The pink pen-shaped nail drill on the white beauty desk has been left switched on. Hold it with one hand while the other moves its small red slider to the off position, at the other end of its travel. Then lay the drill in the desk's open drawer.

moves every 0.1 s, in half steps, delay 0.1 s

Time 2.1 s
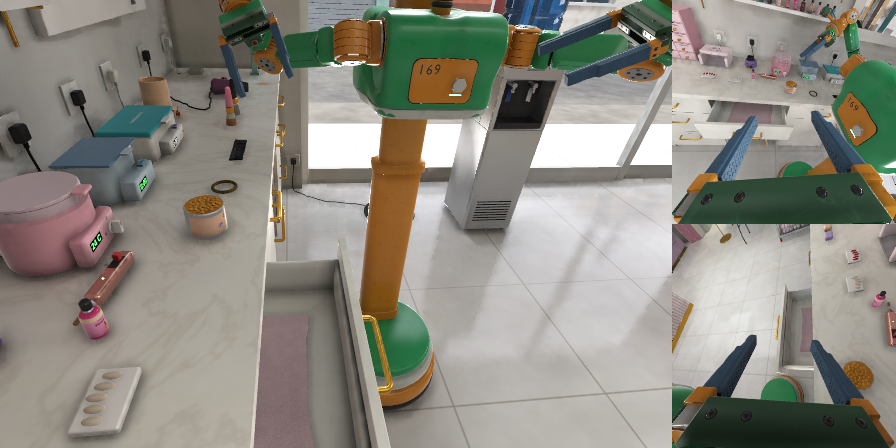C533 R473540419534568435408537491080e467537488 L582523395410544506493473596080e646523434

R501500502 L501500502
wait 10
R502502503 L502502503
R502510503e500512500 L502512503e501512502
R501524502e500526500 L502526503e500526500
R501538502e501538502 L501538502e500538500
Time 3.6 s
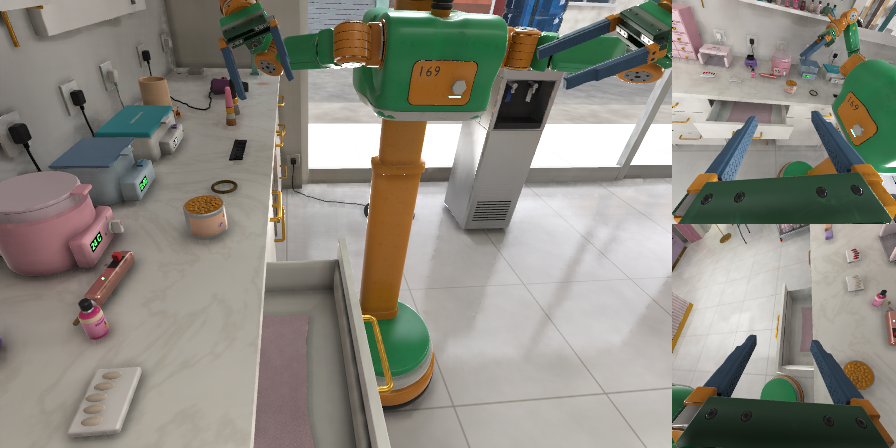C533 R473541419534568435408537491080e467539488 L582525396410544506493473596080e646524435

R501548502e504546502 L501548502e501544502
R501546502e504542502 L499544503e501542502
R501536502e501534502 L499536503e500534500
R500534504e500534500 L502534503e500534500
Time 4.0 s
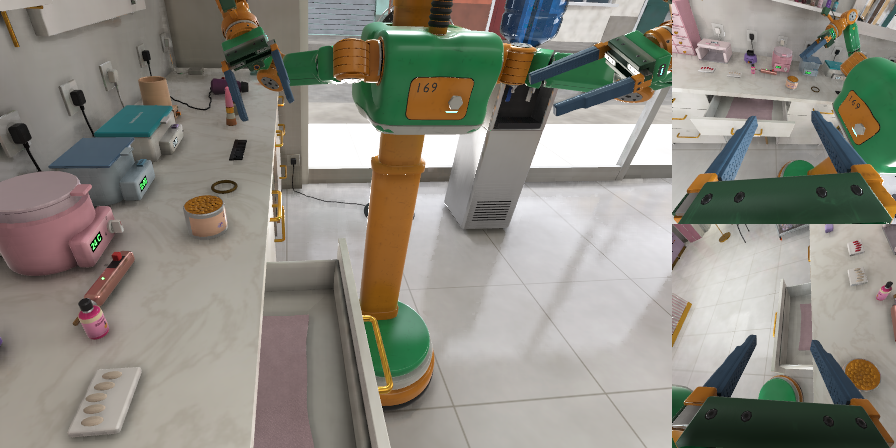C533 R473551419534567434408537491080e468548488 L582534396410544506493473596080e646533435

R500534504e500536500 L502534503e500534500
R501532502e499534498 L501534502e500534500
R501532502e500532500 L501532502e500532500
R501532502e500532500 L501532502e500532500
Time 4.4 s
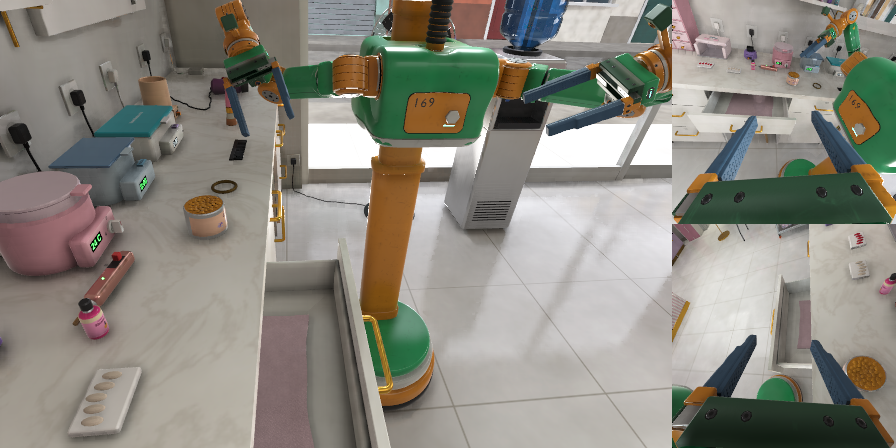C533 R473559419534568434408537491080e468555488 L582542396410544506493473596080e646541435

R502532503e500532500 L501532502e500534500
R501530502e498532501 L501530502e500532500
R501536502e498536501 L502536503e500536500
R501538502e499542498 L502538503e500542500
